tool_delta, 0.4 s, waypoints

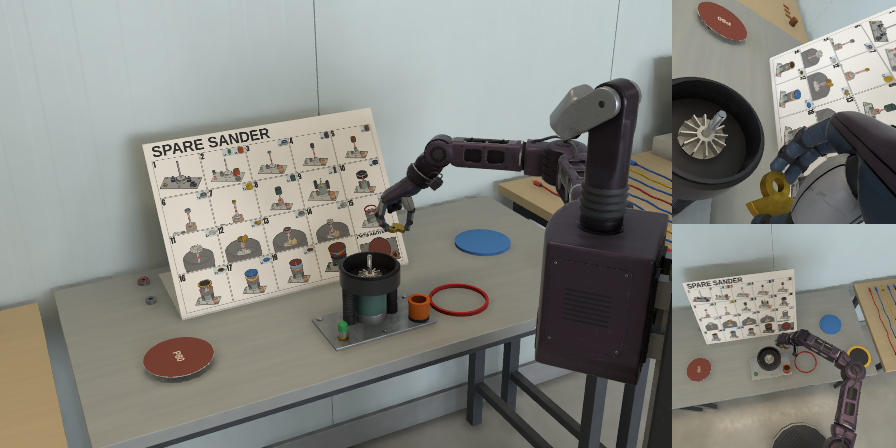R 110 747 1610, 0 100 0, -99 0 13, 32, tips 13 15 105, 20 61 105, 6 60 105, -9 35 47, -18 34 43. Base. Camera 952, -1 42 91, 100 4 0

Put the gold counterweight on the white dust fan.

R499499500500500500485t502519496i499490498m500492497r500500500l500500501 B505547521
